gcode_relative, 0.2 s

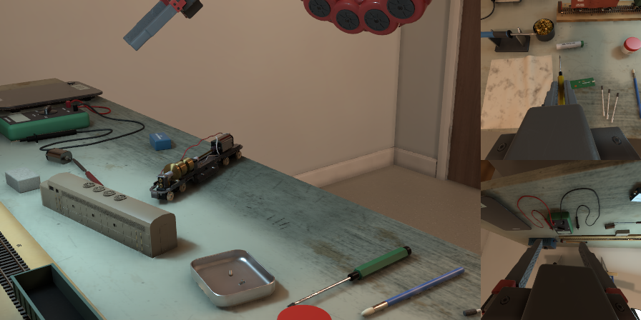R 514 -564 999, 73 -23 -64, 30 96 0, 70. L 592 343 934, 62 6 -78, 10 -99 0, 11. Camera 991 447 1140, -54 -78 -32, -82 58 -3

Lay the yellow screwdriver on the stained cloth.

T1 G91 G1 X0.1 Y0.1 Z0.0
T2 G91 G1 X-7.5 Y46.7 Z-5.1 A0.3 B-1.1 C1.0 S0.0
